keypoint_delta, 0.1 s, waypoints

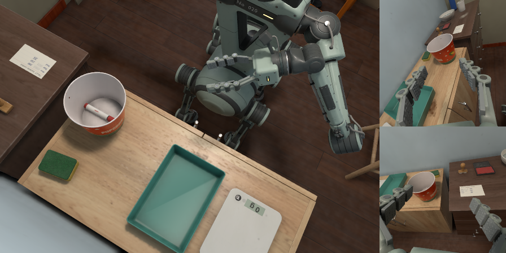R -254 665 684, -32 45 -83, -78 37 50, 116. L 108 720 424, -94 35 -3, 6 23 97, 72. Camera 959, 6 93 36, 100 -6 0

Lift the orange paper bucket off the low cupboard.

R500500500500500500500500500 L447509505501496493500500512
